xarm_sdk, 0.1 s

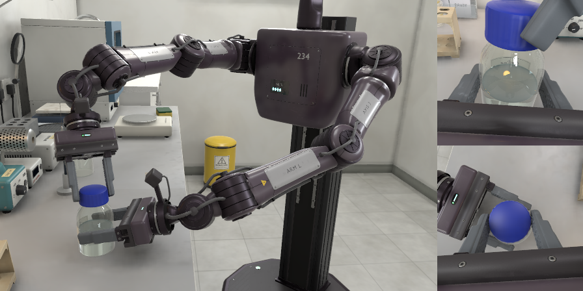R 762 -69 122, 23 49 -84, 90 -43 -1, 52. L 767 -73 47, 59 -78 -21, -80 -60 0, 68. Camera 1158 529 436, -76 -58 -30, -62 79 3
right.set_servo_cartesian([762.1, -69.3, 121.6, -179.7, -32.9, 64.2])
right.set_gripper_position(402)
left.set_servo_cartesian([766.7, -73.2, 47.5, -180.0, -78.1, -53.0])
left.set_gripper_position(529)

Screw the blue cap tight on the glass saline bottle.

right.set_servo_cartesian([761.9, -69.3, 119.6, -179.8, -33.1, 56.7])
right.set_gripper_position(327)
left.set_servo_cartesian([766.6, -73.3, 47.2, -180.0, -78.1, -53.0])
left.set_gripper_position(452)
